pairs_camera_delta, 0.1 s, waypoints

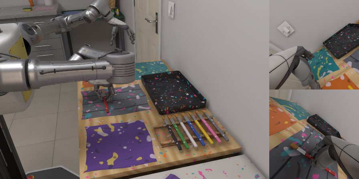R -150 44 1174, 4 87 49, 97 -15 18, 8, tips 17 40 133, 24 63 135, 7 64 134, -11 62 131. L -71 -266 1326, 4 87 49, -97 14 -18, 104, tips 9 10 133, 25 -112 135, 7 -113 135, -11 -113 131. Base. Camera 1427, -4 -87 -49

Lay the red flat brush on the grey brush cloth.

R: position x=+0 y=+0 z=-1 rotation rx=-0.2 ry=-0.1 rz=+0.3 grip=-8 thumb thumb_x=+0 thumb_y=+4 thumb_z=-1 index index_x=+0 index_y=-3 index_z=-1 middle middle_x=+0 middle_y=-2 middle_z=-1 ring ring_x=+0 ring_y=+1 ring_z=+1 | L: position x=+0 y=+0 z=+0 rotation rx=+0.1 ry=+0.0 rz=+0.0 | base forward=+0 left=+0 turn_left=+0.0
